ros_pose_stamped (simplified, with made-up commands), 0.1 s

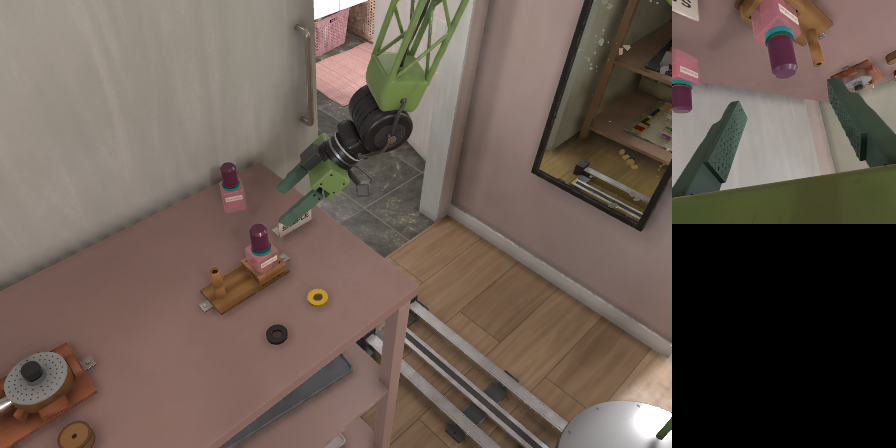R 931 -54 1028, 67 22 -71, -32 95 0, 80. Base. Camera 693 659 1689, 14 -71 -69, -98 -19 0
pose: {position: {x: 0.9309, y: -0.0541, z: 1.0276}, orientation: {x: -0.148, y: 0.912, z: 0.061, w: 0.379}}
gripper: {position: 0.0802}
base: {forward: 0.0000, left: 0.0000, turn_left: 0.000}

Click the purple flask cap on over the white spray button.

pose: {position: {x: 0.9285, y: -0.0550, z: 1.0292}, orientation: {x: -0.148, y: 0.912, z: 0.062, w: 0.378}}
base: {forward: 0.0000, left: 0.0001, turn_left: 0.000}
